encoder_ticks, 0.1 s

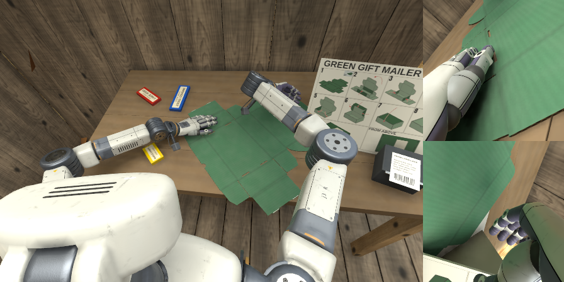R joints 86 24 -86 65 34 -100 2, 691 -308 903, -20 -87 -45, 91 1 -42, 57, tips 15 11 124, 21 83 126, 4 83 125, -12 83 121, -28 85 109. L joints 68 42 -85 92 68 -29 6, 624 79 756, 19 -20 -96, -64 72 -27, 33, tips 55 -104 74, 26 -147 93, 4 -158 96, -18 -148 94, -40 -123 85. Torso joints 563. Base. Camera 44 -145 1533, 58 17 -80, 15 -98 -10
3026,2316,1073,2789,2432,906,2071,57,15,11,124,21,83,126,4,83,125,-12,83,121,-28,85,109,2827,2522,1085,3098,2827,1717,2116,33,55,-104,74,26,-147,93,4,-158,96,-18,-148,94,-40,-123,85,563,0,0,2048

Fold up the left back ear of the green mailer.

3026,2315,1073,2786,2432,907,2069,57,15,11,125,21,83,126,4,83,125,-12,83,121,-27,85,109,2800,2535,1101,3153,2703,1671,2253,19,55,-104,74,26,-144,97,4,-153,102,-17,-144,98,-40,-123,86,562,0,0,2048
